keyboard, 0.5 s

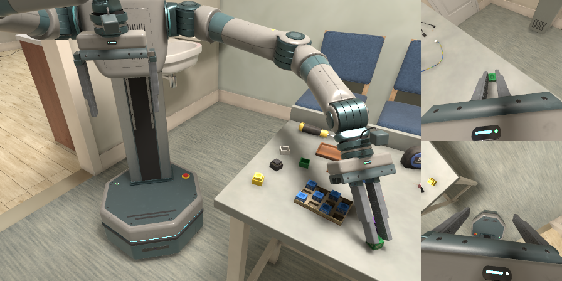R -198 271 573, 0 100 0, -98 0 -18, 128. L 349 466 372, 18 74 -65, -97 0 -26, 21. Camera 498, 0 53 85, 100 0 0

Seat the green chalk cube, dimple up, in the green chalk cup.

L> a2 r37 w10 e3 x5
